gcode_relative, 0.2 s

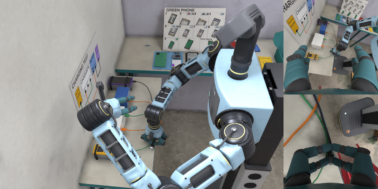R 357 -28 5, 1 0 -100, -96 27 -1, 0, tips 19 -4 110, 19 6 111, -19 11 108, -19 -11 108. L 476 133 427, -3 -75 -66, -96 -15 22, 112, tips 19 66 131, 19 -66 131, -19 -66 131, -19 66 131. Base. Camera 277 731 1077, 12 -71 -69, -99 -12 -5

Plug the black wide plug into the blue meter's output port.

T1 G91 G1 X3.1 Y-8.9 Z17.9 A2.0 B-2.9 C-5.6 S0.0
T1 M100 (thumb) 0.0 1.2 -1.2
T1 M100 (index) 0.0 -1.1 -1.7
T1 M100 (middle) 0.0 -1.6 -1.3
T1 M100 (ring) 0.0 1.1 -0.9
